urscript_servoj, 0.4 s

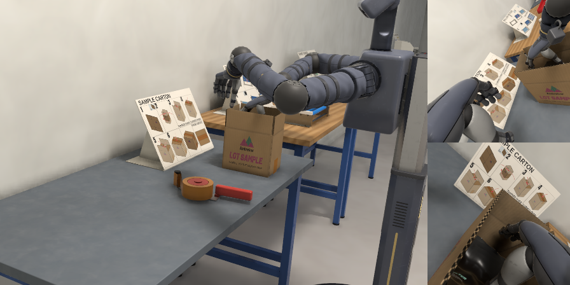R joints 88 22 -100 111 46 -81 93, 510 -7 962, 0 0 -100, 100 5 0, 96, tips 15 -12 123, 22 105 124, 4 106 125, -13 107 121, -28 105 102. L joints 72 74 -60 116 97 -53 -8, 506 239 1106, 16 -16 -97, -66 71 -23, 63, tips 15 -8 124, 21 -86 125, 4 -86 125, -12 -87 122, -28 -88 109. Torso joints 724. Base. Camera -273 1869 1446, 44 -86 -27, -88 -47 7
servoj([1.5275, 0.3915, -1.7395, 1.9408, 0.8091, -1.4097, 1.6208]) # right
rq_move(0) # right
set_thumb([0.015, -0.012, 0.123]) # right
set_index([0.022, 0.105, 0.124]) # right
set_middle([0.004, 0.106, 0.125]) # right
set_ring([-0.013, 0.107, 0.121]) # right
set_little([-0.028, 0.105, 0.102]) # right
servoj([1.2582, 1.2949, -1.0532, 2.0269, 1.6907, -0.9293, -0.1356]) # left
rq_move(88) # left
set_thumb([0.015, -0.008, 0.124]) # left
set_index([0.021, -0.086, 0.125]) # left
set_middle([0.004, -0.086, 0.125]) # left
set_ring([-0.012, -0.087, 0.122]) # left
set_little([-0.028, -0.088, 0.109]) # left
set_torso([0.724])
set_base([0.000, 0.000, 0.0000])

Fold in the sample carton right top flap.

servoj([1.5697, 0.4870, -1.6969, 2.0176, 0.8638, -1.4279, 1.5702]) # right
set_index([0.021, 0.106, 0.125]) # right
servoj([1.2755, 1.1464, -1.0653, 1.9240, 1.6915, -0.9971, -0.2217]) # left
rq_move(90) # left
set_base([0.000, 0.000, -0.0004])
